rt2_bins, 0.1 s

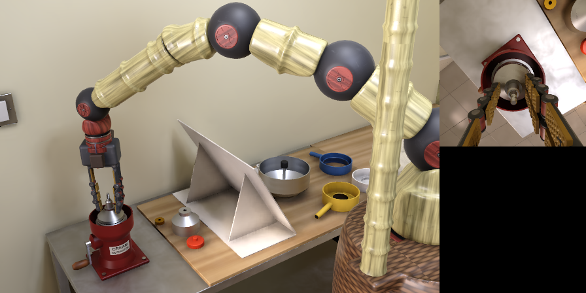R 593 538 968, 0 0 -100, -45 -89 0, 42. Camera -569 737 1656, 82 -37 -43, -43 -90 -3

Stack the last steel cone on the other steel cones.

0 128 128 142 128 128 128 174
